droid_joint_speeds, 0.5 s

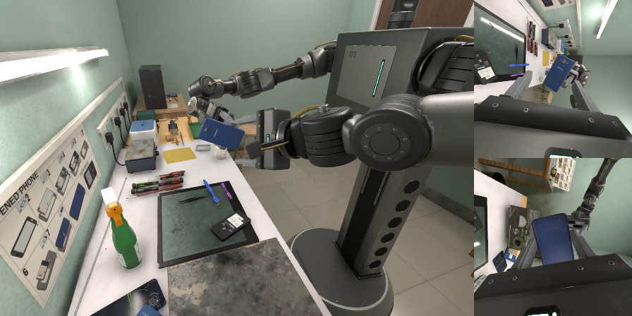R joints 72 10 -64 53 -64 49 95, 574 71 283, -34 93 -14, -43 -2 90, 66. L joints 99 67 -112 119 -8 6 -23, 556 216 324, 49 -80 -35, -8 -44 89, 79. Torso joints 739. Camera 636 651 521, -14 -87 -48, -99 16 0

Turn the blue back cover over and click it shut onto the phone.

[-0.36, -0.22, 0.43, -0.02, 0.15, -0.04, 0.27, 0.42, -0.29, -0.13, 0.05, -0.23, 0.40, 0.30, -0.08, 0.28, 0.000]
